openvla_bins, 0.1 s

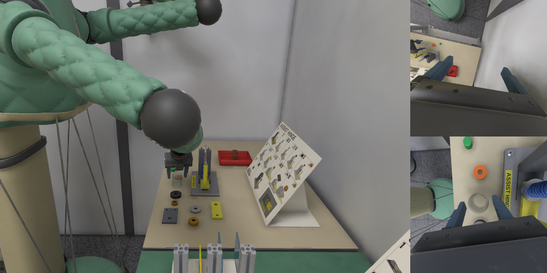R -120 165 1161, -12 74 66, 97 -5 23, 60. L -314 -565 1458, -4 94 33, -2 -33 94, 110. Base. Camera 602, 3 -94 -33

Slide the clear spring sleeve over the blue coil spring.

128 128 128 128 128 128 46 128 128 128 128 128 128 255 128 128 128
